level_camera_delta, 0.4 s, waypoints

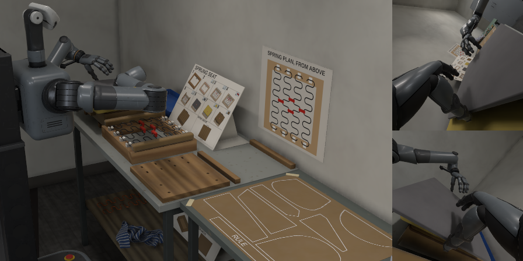R -331 801 2411, -17 89 42, -36 -45 82, 92, tips 17 -9 123, 28 100 125, 6 100 125, -13 40 66. L -454 789 2637, 62 78 -6, -63 54 55, 93, tips 16 9 123, 28 -100 125, 6 -100 125, -17 -100 121. Base. Camera 960, 0 38 93, 100 -1 0

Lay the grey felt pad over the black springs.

R552498424501499501484t502514503i500500500m500500500r500500500 L556500422499500499484t505486503i500500501r500500500 B500500500
